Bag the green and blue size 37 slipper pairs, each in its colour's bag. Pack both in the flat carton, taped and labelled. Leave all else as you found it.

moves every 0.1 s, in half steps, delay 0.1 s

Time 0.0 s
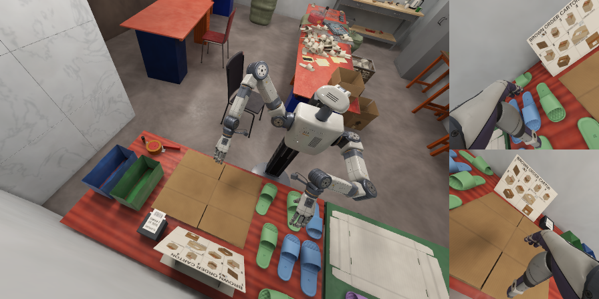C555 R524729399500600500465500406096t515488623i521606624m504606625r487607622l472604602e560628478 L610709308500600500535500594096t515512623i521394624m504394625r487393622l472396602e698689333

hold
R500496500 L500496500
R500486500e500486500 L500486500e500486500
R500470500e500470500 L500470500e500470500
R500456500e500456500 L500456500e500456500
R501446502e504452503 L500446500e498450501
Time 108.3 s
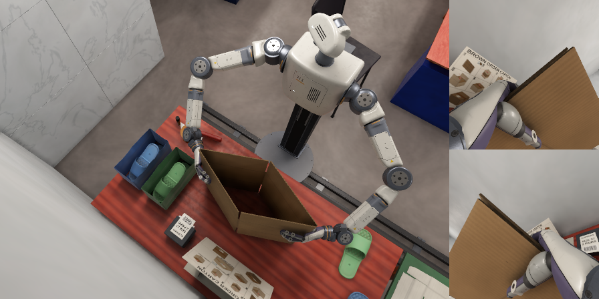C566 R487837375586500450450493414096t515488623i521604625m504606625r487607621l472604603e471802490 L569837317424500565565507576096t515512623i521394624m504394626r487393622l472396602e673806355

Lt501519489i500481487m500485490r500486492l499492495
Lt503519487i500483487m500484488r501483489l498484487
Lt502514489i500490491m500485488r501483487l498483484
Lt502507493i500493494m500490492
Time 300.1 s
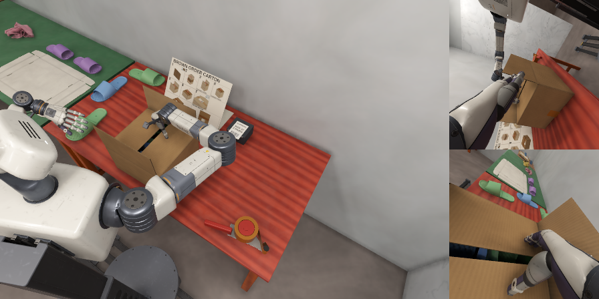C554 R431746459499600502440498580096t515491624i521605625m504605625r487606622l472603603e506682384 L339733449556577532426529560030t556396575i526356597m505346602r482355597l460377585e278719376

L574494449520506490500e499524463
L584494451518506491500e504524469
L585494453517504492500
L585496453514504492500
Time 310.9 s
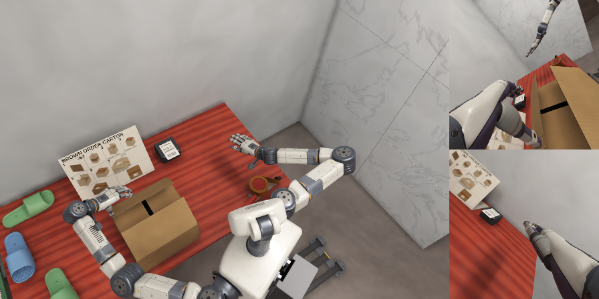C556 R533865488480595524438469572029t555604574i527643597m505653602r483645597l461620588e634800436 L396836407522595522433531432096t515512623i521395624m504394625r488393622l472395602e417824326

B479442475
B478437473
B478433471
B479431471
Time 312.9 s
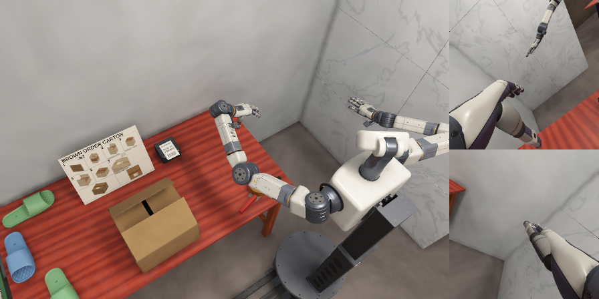C556 R691865547488595529467469589029t555604574i527643597m505653602r483645597l461620588e767800464 L535836518527595513414530459096t515512623i521395624m504394625r488393622l472395602e526824434

hold
hold
hold
hold
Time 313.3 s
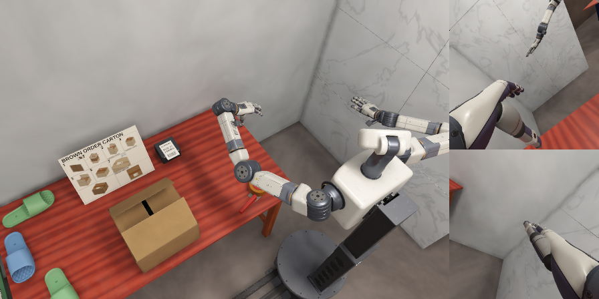C556 R692865548489595529467469589029t555604574i527643597m505653602r483645597l461620588e769800464 L536836519527595513414530459096t515512623i521395624m504394625r488393622l472395602e527824435

hold
hold
hold
hold
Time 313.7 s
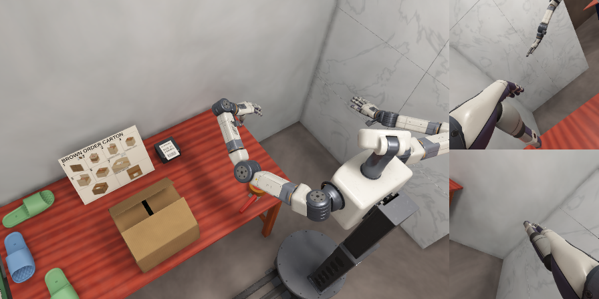C556 R693865548489595529467469589029t555604574i527643597m505653602r483645597l461620588e769800464 L536836519527595513414530459096t515512623i521395624m504394625r488393622l472395602e527824435

hold
L499516479496486494500t500494501i500510501m500507500r500507500l500505503
L500532460493472487500t500489501i500516501m500512500r500512500l501509505
L499542444491464482500t500485501i500515501m500512500r500512500
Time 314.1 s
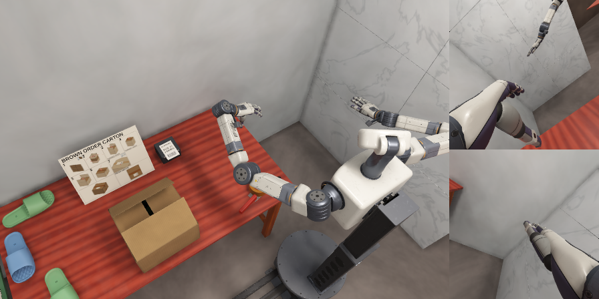C556 R693865548489595529467469589029t555604574i527643597m505653602r483645597l461620588e769800464 L536839516530595513419532451090t516507624i521404625m505400625r488399622l472399604e525830429

L498538441491464482500t499487500i500511500m499512500r500512500l501508504
L500540442491464482500t499494500i500505500m499510500r500510500l500510503
L503540445491464482500t500495500i500503500m500505500r500505500l500504502
L503542445491464482500t500498500m501500500r500504500l500504501
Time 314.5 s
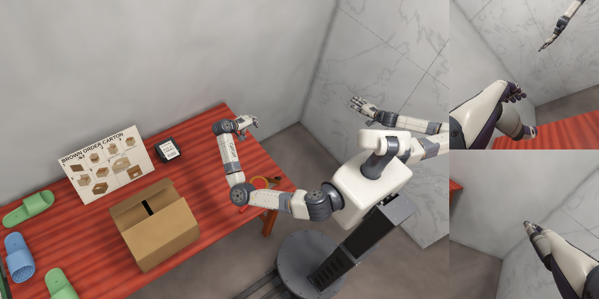C556 R692865548489595529467469589029t555604574i527643597m505653602r483645597l461620588e769800464 L537847504537591516438537431067t515495624i521414625m504413625r488412622l473411609e522844411

L501542445491464482500t500491500i500504500m501500500
L499542444490464484500t500498500i500501500m500502500
L499540444489464481500t500492500i500504500m499504500l500501500
L501540445489464481500t500502500i500498500m499502500
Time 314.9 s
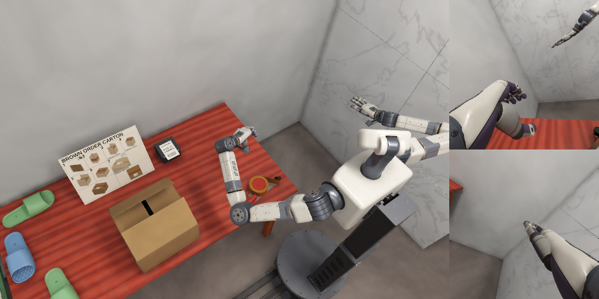C556 R693865548489595529467469589029t555604574i527643597m505653602r483645597l461620588e769800464 L537854494543588520461538416059t515489624i521416625m504414625r488414622l473412609e523852392

L503542445491464482500
L503540445490464484500
L502540443490464484500
L502540443490464484500e516496401
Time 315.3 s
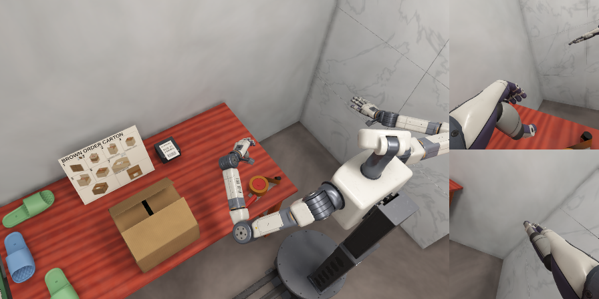C556 R693865548489595529467469589029t555604574i527643597m505653602r483645597l461620588e769800464 L537862483548584526488536407061t515491624i521415625m504415625r488414622l473412609e526855372

L501542445491464482500
L503542445491464482500
L503542445491464482500
L503540444490464484500
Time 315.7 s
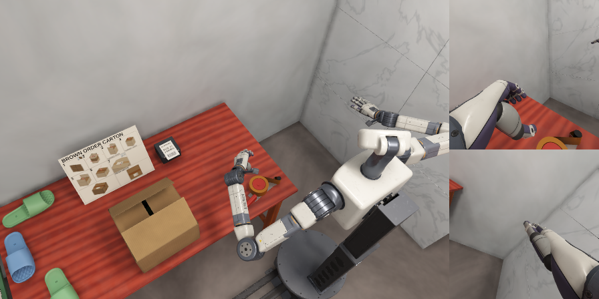C556 R693865548489595529467469589029t555604574i527643597m505653602r483645597l461620588e769800464 L538870472550580534516530406062t515491624i521415625m504415625r488414622l473412609e530853354

L502540443490464484500
L502540443490464484500
L503542445491464482500
L504542446491464482500
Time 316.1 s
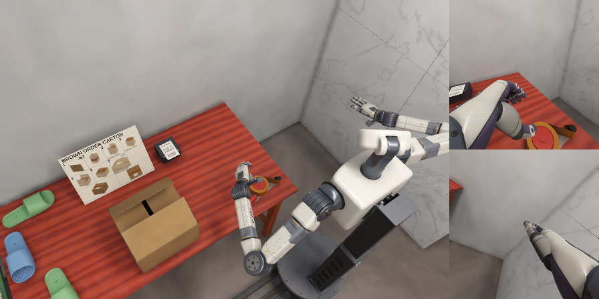C556 R693865548489595529467469589029t555604574i527643597m505653602r483645597l461620588e769800464 L538878461550576541542520412062t515491624i521415625m504415625r488414622l473412609e538850339

L503542444488464483500
L503540444488464483500
L503540444490464484500
L503542444491464482500
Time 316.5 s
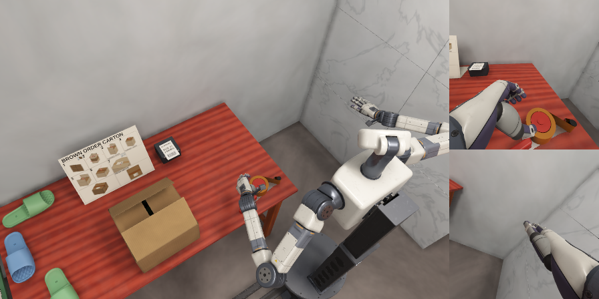C556 R693865548489595529467469589029t555604574i527643597m505653602r483645597l461620588e769800464 L539886451548573549564508424062t515491624i521415625m504415625r488414622l473412609e552853328

L503540448490466484500
L503526466494478490500
hold
hold
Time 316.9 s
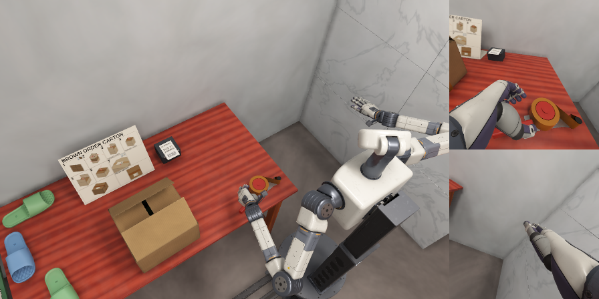C556 R693865548489595529467469589029t555604574i527643597m505653602r483645597l461620588e769800464 L540891443545572553576500435062t515491624i521415625m504415625r488414622l473412609e564855324

hold
hold
L503544508500504500500
L506590514500506500500
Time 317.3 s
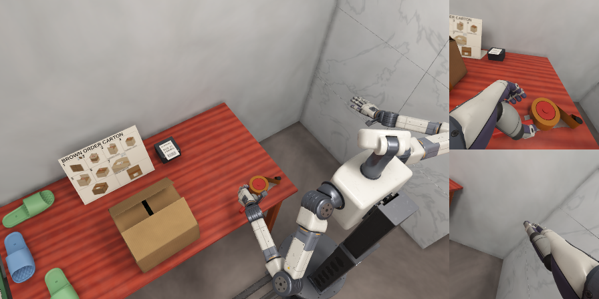C556 R693865548489595529467469589029t555604574i527643597m505653602r483645597l461620588e769800464 L540893444545572553576500434062t515491624i521415625m504415625r488414622l473412609e564856324

L507620517498506499500
L505616516498506499500e490526533
L504592511e488520528
L503566504500502500500e491512518
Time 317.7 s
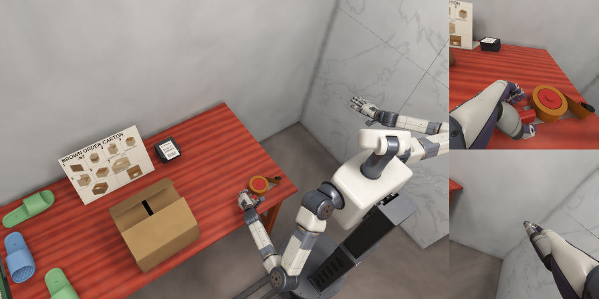C556 R692865548489595529467469589029t555604574i527643597m505653602r483645597l461620588e769800464 L541916447548572550573499431062t515491624i521415625m504415625r488414622l473412609e561861330

L500532500e496506507
hold
hold
hold
hold
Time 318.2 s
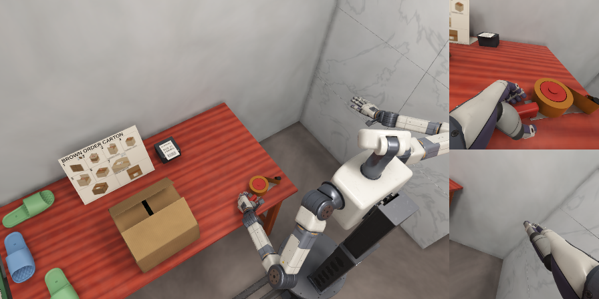C556 R693865548489595529467469589029t555604574i527643597m505653602r483645597l461620588e769800464 L541920447548572550573499431062t515491624i521415625m504415625r488414622l473412609e561861331

Lt500495500i500505500m500505500r500505500l500506500
hold
Li500505500m500505500r500505500l500505500
Lt500496500i500505500m500505500r500505500l500505500
Lt500496500i500505500m500505500r500505500l500505500
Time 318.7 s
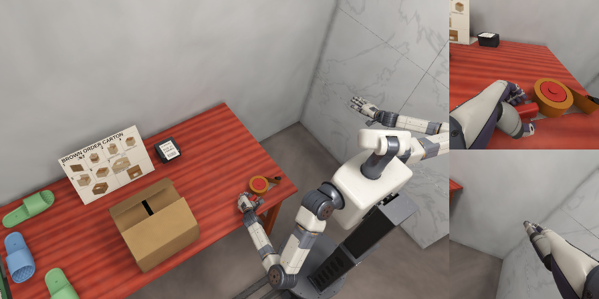C556 R693865548489595529467469589029t555604574i527643597m505653602r483645597l461620588e769800464 L541920447548572550573499431052t515487624i521420625m504420625r488419622l473418609e561861331

Lt500496500i500505500m500505500r500505500l500505500
Lt500496500i500505500m500505500r500505500l500505500
Lt500496500i500505500m500505500r500505500l500505500
Lt500496500i500505500m500505500r500505500l500505500
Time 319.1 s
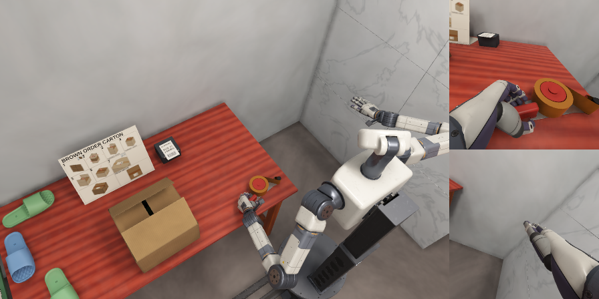C556 R693865548489595529467469589029t555604574i527643597m505653602r483645597l461620588e769800464 L541920447548572550573499431041t515482624i521426625m504426625r488426622l473425609e561861331

Lt500496500i500505500m500505500r500505500l500505500
Lt500496500i500505500m500505500r500505500l500505500
Lt500495500i500505500m500505500r500505500l500505500
Lt500495500i500505500m500505500r500505500l500505500
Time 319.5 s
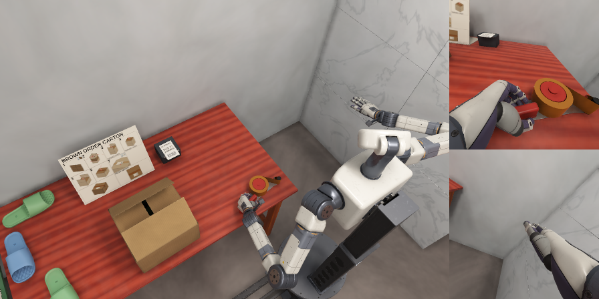C556 R693865548489595529467469589029t555604574i527643597m505653602r483645597l461620588e769800464 L541920447548572550573499431030t515478624i521432625m504432625r488432622l472431609e561861331

Lt500495500i500505500m500505500r500505500l500505500
Lt500495500i500506500m500505500r500505500l500505500
Lt500495500i500506500m500501500r500505500l500505500
Lt500499500i500502500m500501500r500506500l500505500
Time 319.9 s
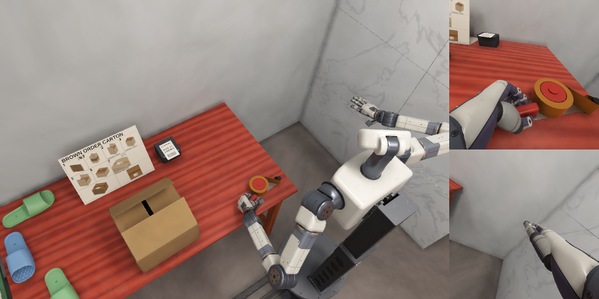C556 R693865548489595529467469589029t555604574i527643597m505653602r483645597l461620588e769800464 L541920447548572550573499431020t515473625i521438626m504438626r488438622l472437609e561861331

Lt501486496i500506497m500504498
Lt502473490i499513495m501507497r500504499
Lt504463484i499517493m501509496r500506498l501502500
L500498500t503465485
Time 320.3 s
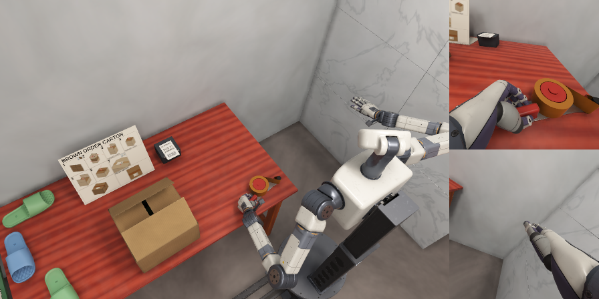C556 R693865548489595529467469589029t555604574i527643597m505653602r483645597l461620588e769800464 L541920447548572550573500431017t516471624i521440625m504439625r488440622l472441609e561861331

L500486500t503465485i499518493m500509497
L500470500l500503499
L499448502m500509496r501506498
L500432500i499520492
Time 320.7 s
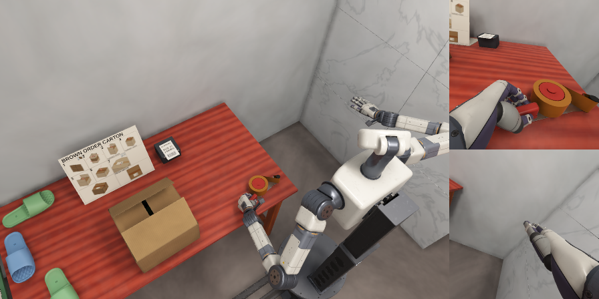C556 R692865548489595529467469589029t555604574i527643597m505653602r483645597l461620588e769800464 L541916447548572550573499431016t517470624i521438626m504440625r487442622l473443609e562861330

L500416500
L500414500t499468486i500522491
L500440500
L500474500
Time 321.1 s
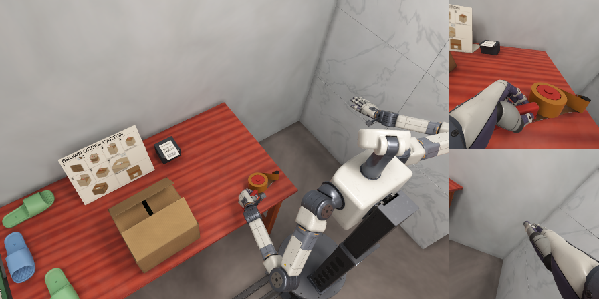C556 R693865548489595529467469589029t555604574i527643597m505653602r483645597l461620588e769800464 L541901447547573549573499431015t518469624i522438626m504440625r488443621l472444609e561858328

hold
Lt498467485m501508497
hold
L506482519504506504500
L513452551505516513500
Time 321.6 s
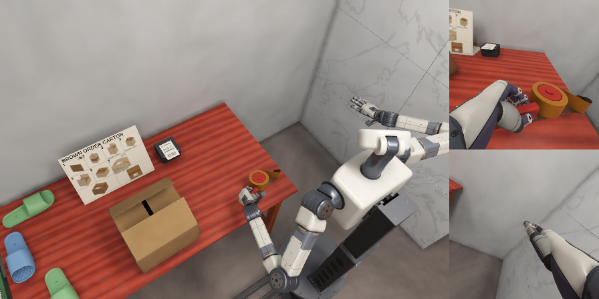C556 R692865548489595529467469589029t555604574i527643597m505653602r483645597l461620588e769800464 L541900447548573549573499431016t518470624i523438626m504440625r488443622l472444609e561858328

L522426578505526522500
L527418585505530527500
L531416582504530529500t497467485
L531418578505530527500
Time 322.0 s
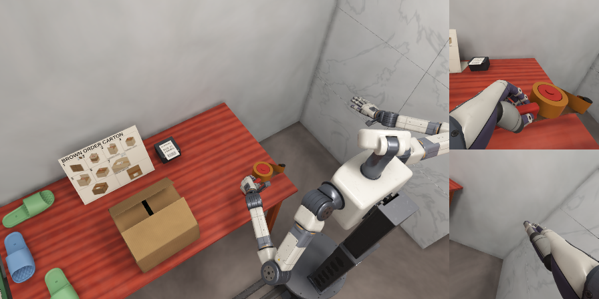C556 R692865548489595529467469589029t555604574i527643597m505653602r483645597l461620588e769800464 L545887461544579543559511420016t518470624i523438626m504440625r488443622l472444609e549863342

L532416574505530527500
L535416573505530527500e444508604
L536416571505528527500
L537418570505530527500
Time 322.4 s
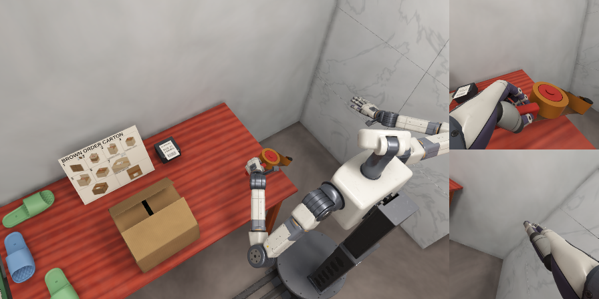C556 R692865548489595529467469589029t555604574i527643597m505653602r483645597l461620588e769800464 L551871476535587535538521410016t518470624i523438626m504440625r488443622l472444609e538864362

L539416566505530527500t496467485i497521491
L540414564505530527500
L542414563503530526500
L543416562503530526500
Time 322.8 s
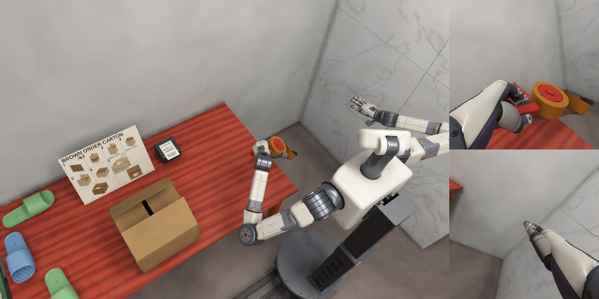C556 R692865548489595529467469589029t555604574i527643597m505653602r483645597l461620588e769800464 L558856489524592530514527405016t517470624i522439626m504440625r488443622l472444609e529860386

L544416560505530527500
L544418555505528527500
L548414553505530527500
L548416551502530528500
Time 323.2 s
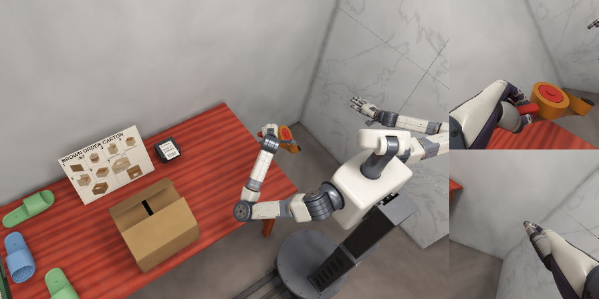C556 R692865548489595529467469589029t555604574i527643597m505653602r483645597l461620588e769800464 L567840500512595527489529405016t516470624i522439626m504440625r487442622l472444609e526850410

L549416549503530526500l502501500
L550418547505528527500
L554418545505528527500
L553418542503530526500
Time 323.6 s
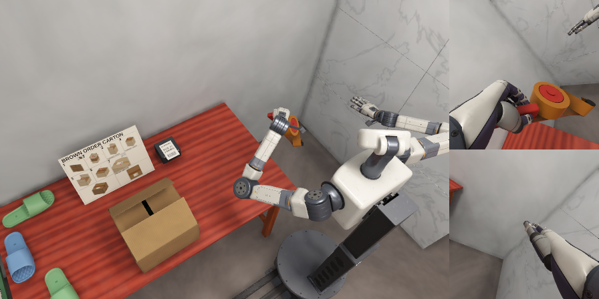C556 R692865548489595529467469589029t555604574i527643597m505653602r483645597l461620588e769800464 L576824510498596527465525410016t516470624i522439626m504440625r487442622l473443609e528836430

L554418540503530526500
L555420538503530526500
L558418536504530529500e536404567
L560420532502528528500e530394553
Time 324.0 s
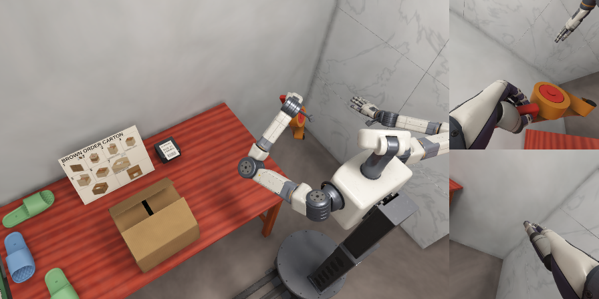C556 R692865548489595529467469589029t555604574i527643597m505653602r483645597l461620588e769800464 L586809518486594530443517420016t516470624i522439626m504440625r487442622l473443609e534818445

L559418529503528526500
L559420529503530526500
L560420528503530526500
L563420527502530528500
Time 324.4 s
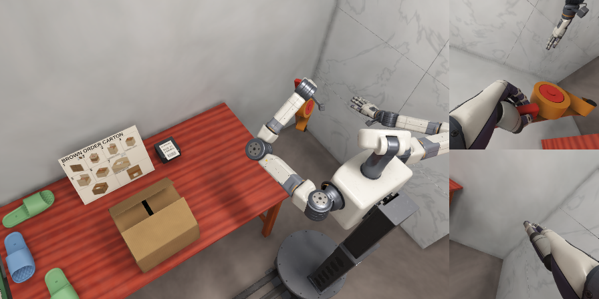C556 R692865548489595529467469589029t555604574i527643597m505653602r483645597l461620588e769800464 L597793525474590535426504433016t516470624i522439626m504440625r487442622l473443609e544799455

L564422523502530528500e562400524
L566420520504530529500t496466485i498520492m500507497r501506498e556382508
L566420515505530527500e556370494
L568418511505530527500e567372486
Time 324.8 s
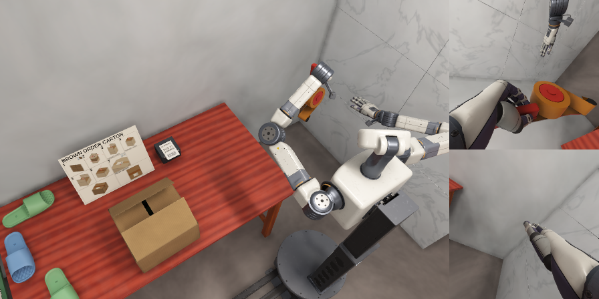C556 R693865548489595529467469589029t555604574i527643597m505653602r483645597l461620588e769800464 L610778530464584541414489449016t516470624i521439626m504440625r488442622l473443609e556777457

L555434507503524521500e561402486
L530464502e537450494
Le508484497
hold
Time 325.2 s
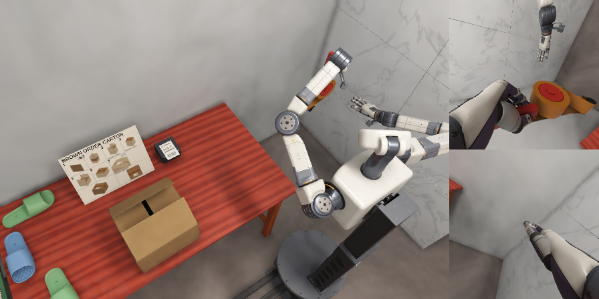C556 R693865548489595529467469589029t555604574i527643597m505653602r483645597l461620588e769800464 L619767532460579547411478461016t515470624i520439626m504440625r488441622l473443609e564764455

hold
hold
L504496497500500500500
B500502500
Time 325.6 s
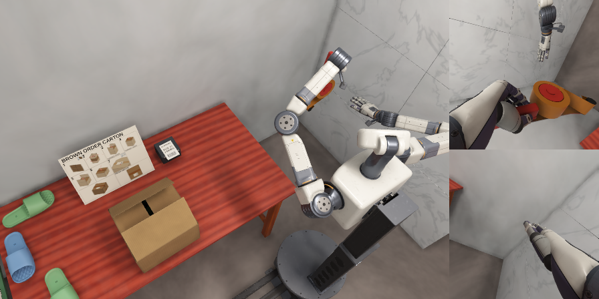C556 R692865548489595529467469589029t555604574i527643597m505653602r483645597l461620588e769800464 L618768532461579547411479461016t515470624i520439626m504440625r488441622l473443609e563764455

B500506500
B500513500
B500521500
L494496495500500500500 B500529500
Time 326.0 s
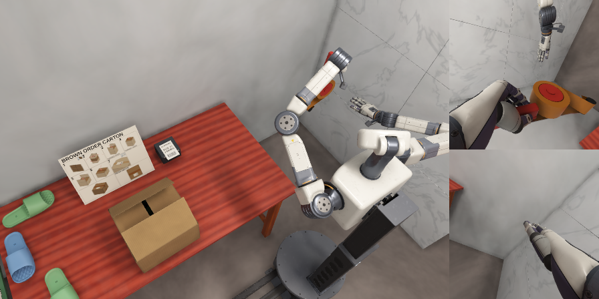C556 R690865546489595529467469589029t555604574i527643597m505653602r483645597l461620588e765800462 L616768531460579547411478461016t515470624i520439626m504440625r488441622l473443609e560764453

L495496493 B500535501
B500541501
B500547501
B500554500
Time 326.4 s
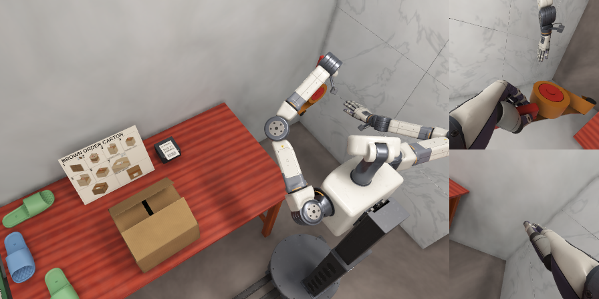C556 R677865538489595529467469589029t555604574i527643597m505653602r483645597l461620588e751800453 L603768522460579547411478461016t515470624i520439626m504440625r488441622l473443609e546764444

Lt497467486r501507497l500502499 B501558500
B501563500
B500567501
B500570501
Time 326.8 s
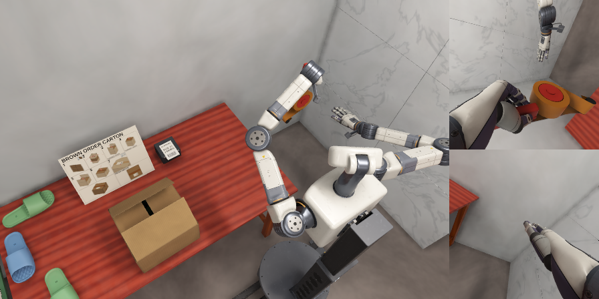C556 R656865526489595529467469589029t555604574i527643597m505653602r483645597l461620588e729800440 L582768510460579547411478461016t515470624i520439626m504440625r488442622l472443609e524764431

B500572501
B500575501
B501576501
B501577501
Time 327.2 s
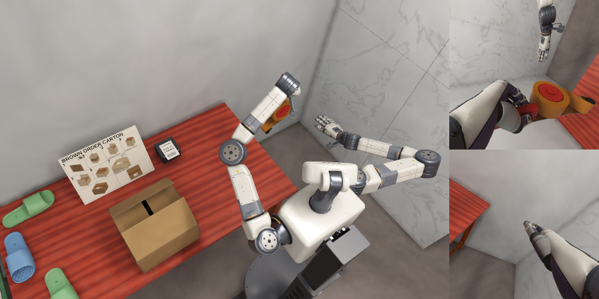C556 R630865510489595529466469589029t555604574i527643597m505653602r483645597l461620588e703800424 L556768493460579547411478460016t515470624i520439626m504440625r488442622l472443609e498764414

B500576501
B500577501
B501575500
B501573500
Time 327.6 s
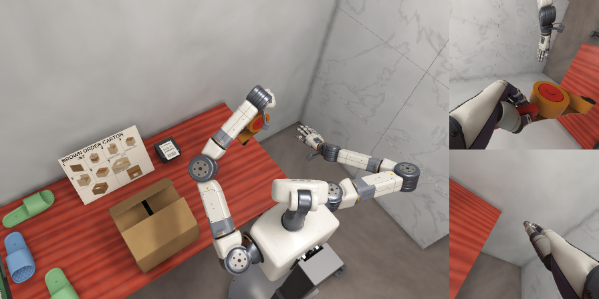C556 R603865493489595529466469589029t555604574i527643597m505653602r483645597l461620588e677800408 L529768476460579547411478460016t515470624i520439626m504440625r488442622l472443609e472764398

B501570501
B501567501
B501562501
B500558500
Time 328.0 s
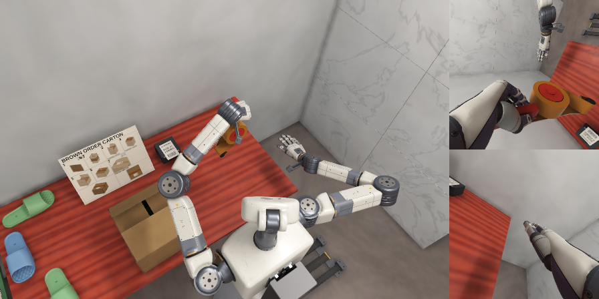C556 R578865478489595529466469589029t555604574i527643597m505653602r483645597l461620588e653800394 L504768462460579547411478460016t515470624i520439626m504440625r488442622l472443609e448764383

Lt496467486i500520492r501506497l501502499 B500552501
B501546501
B501540501
B500533500
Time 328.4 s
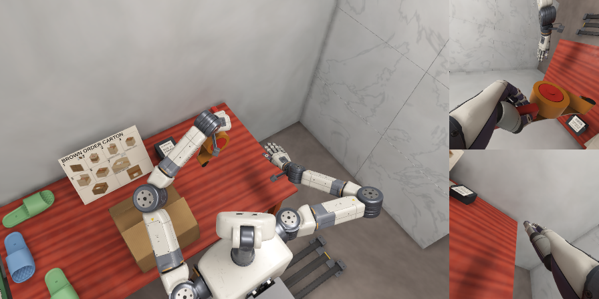C556 R560864467489595529466469589029t555604574i527643597m505653602r483645597l461620588e636800384 L486767450460579547411478460016t515470624i521439626m504440625r488442622l472443609e431764372

Lr501505498l501502500 B500527500
B501520500
B501512500
B500505500
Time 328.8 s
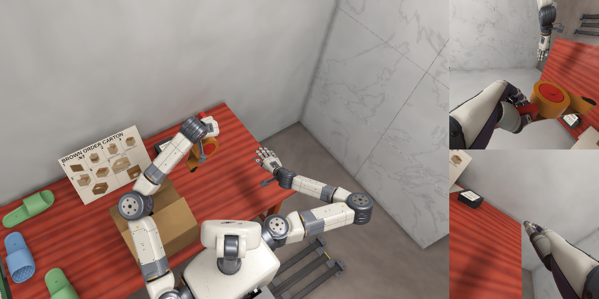C556 R552864462489595529466469589029t555604574i527643597m505653602r483645597l461620588e629800379 L477767445460579547411478460016t515470624i521439626m504440625r488441622l472443609e424764368

hold
hold
hold
hold
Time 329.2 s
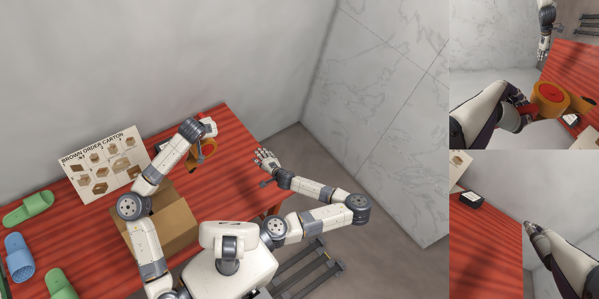C556 R552865462489595529466469589029t555604574i527643597m505653602r483645597l461620588e629800379 L478768445460579546411478460016t515470624i521439626m504440625r488441622l472443609e424764368

hold
hold
hold
hold
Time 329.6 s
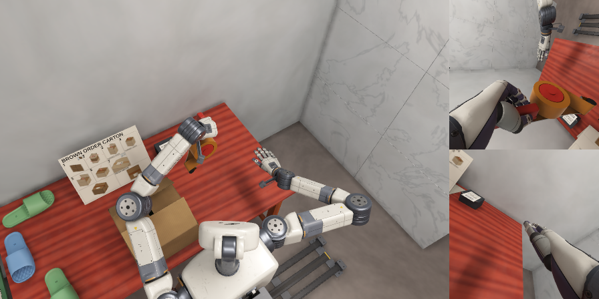C556 R551865462489595529466469589029t555604574i527643597m505653602r483645597l461620588e629800379 L477768445460579546411478460016t515470624i521439626m504440625r488441622l472443609e424764368

R459494493495486497500
R412486488489472495500
R383482484486464493500
R385484485486466493500
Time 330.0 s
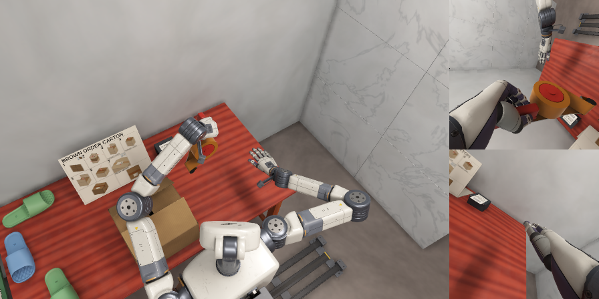C556 R541863460488597523455474585029t555604574i527643597m505653602r482645597l461620588e625799389 L477767445460579546411478460016t515470624i521439626m504440625r488441622l472443609e424764368

R386484481487466494500
R389484476488466496500
R391484473491466500500
R389484472493466501500
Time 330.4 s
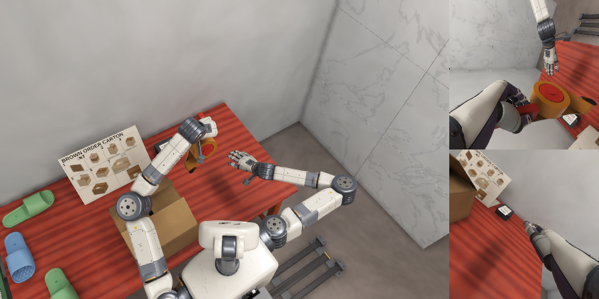C556 R518860455488599511435483574029t555604574i527643597m505653602r482645597l461620588e616802406 L477768445460579546411478460016t515470624i521439626m504440625r488441622l472443609e424764368

R390484470495466502500 Li499519492m500507498r500504498l502503499
R392486466498468504500e436510571
R394488461501470507500e435504564
R394488456503470508500
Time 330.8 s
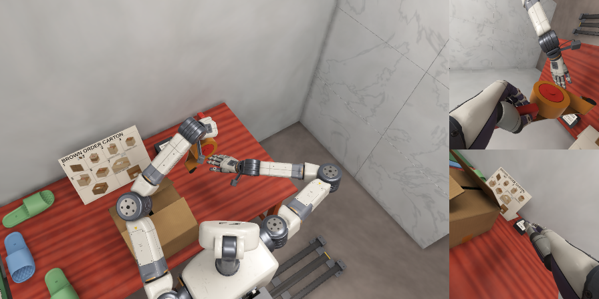C556 R496858449484599506420484558029t555604574i527643597m505653602r482645597l461620588e603804420 L477768445460579546411478460016t515470624i520439626m503440625r488441621l472443609e424764368

R397488451504472509500
R396490448506474510500
R400492446508478511500
R402496445510480512500
